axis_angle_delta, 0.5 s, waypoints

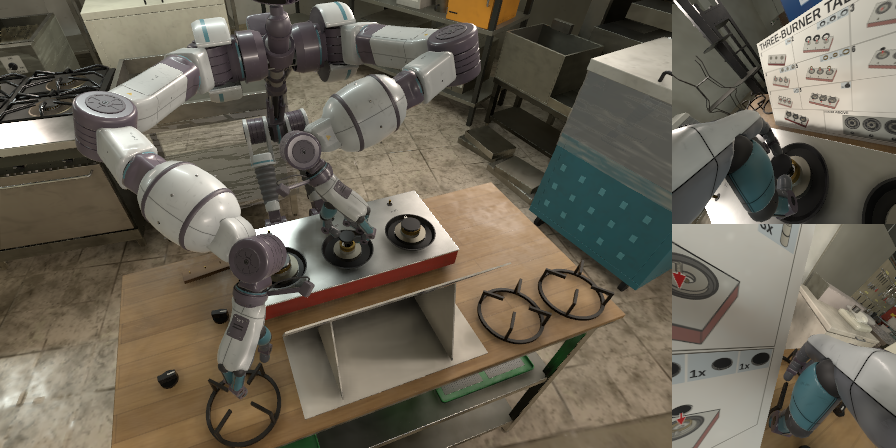R 944 -292 58, 0 0 -100, 70 -71 0, 36, tips 21 19 153, 22 97 155, 8 54 93. L 715 -4 116, 0 1 -100, -65 -76 -1, 20, tips 24 -31 133, 25 -85 135, 8 -56 78. Base. Camera 1336 -237 817, -68 22 -70, 33 94 -2

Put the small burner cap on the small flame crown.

right position: -0.1 0.1 0.0; rotation: -0.53 -0.84 0.11 0.1; gripper: 3.6; thumb: 0.0 0.0 0.0; index: 0.0 0.0 0.0; middle: 0.0 0.0 0.0
left position: 0.0 0.0 0.0; rotation: -0.66 -0.36 -0.67 0.8; gripper: 0.5; thumb: 0.1 -0.7 -0.2; index: 0.1 0.6 -0.2; middle: 0.0 0.0 0.0
base: 0.0 0.0 0.0
